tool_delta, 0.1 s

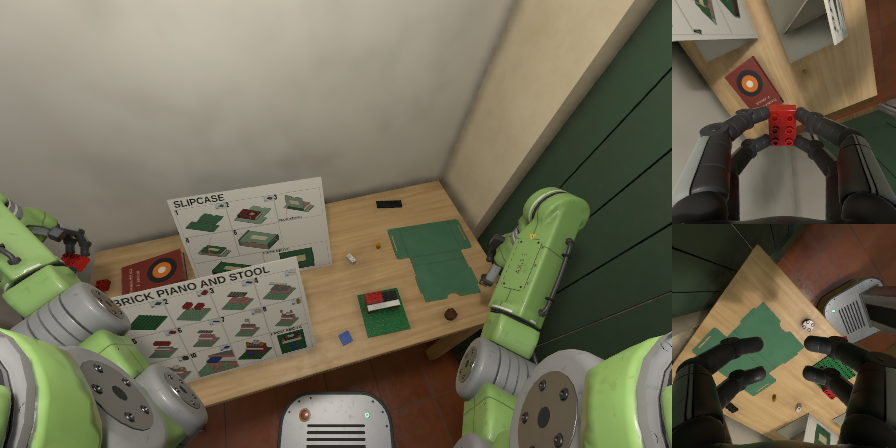R 393 668 316, 0 100 0, -49 0 -87, 40, tips 18 -28 131, 18 28 130, -18 28 130, -18 -28 131. L -579 562 296, 0 100 0, -18 0 -98, 25, tips 18 18 146, 18 -23 146, -18 -22 146, -18 19 146. Base. Head 0 55. Camera 868, 0 82 57, 100 0 0

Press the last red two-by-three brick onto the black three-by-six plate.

R500500500500500500501t500500500i500500500m500500500r500500500 L531451500501500498485t500473487i500538480m500537481r500464481 B500500500 E501500
